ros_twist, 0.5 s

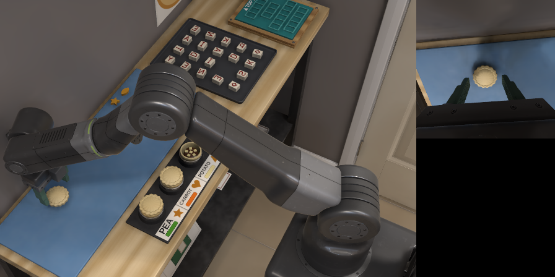R 696 171 48, 0 0 -100, -1 -100 0, 66. Base. Camera 13 663 1226, 29 -54 -79, -88 -48 0

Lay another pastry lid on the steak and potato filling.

twist: {linear: {x: -0.002, y: 0.002, z: -0.039}, angular: {x: 0.00, y: 0.00, z: -0.20}}
gripper: {position: 0.066}
cmd_vel: {linear: {x: 0.000, y: 0.000}, angular: {z: 0.000}}
